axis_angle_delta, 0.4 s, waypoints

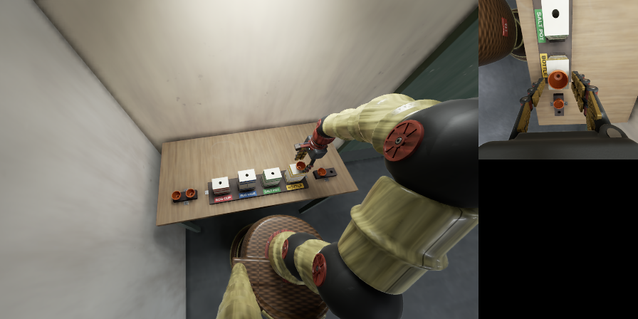R 431 -105 1017, 0 0 -100, 98 22 0, 61. Camera 42 194 1723, 49 2 -87, 5 -100 0

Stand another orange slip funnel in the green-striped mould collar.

position: 1.0 -5.3 1.9
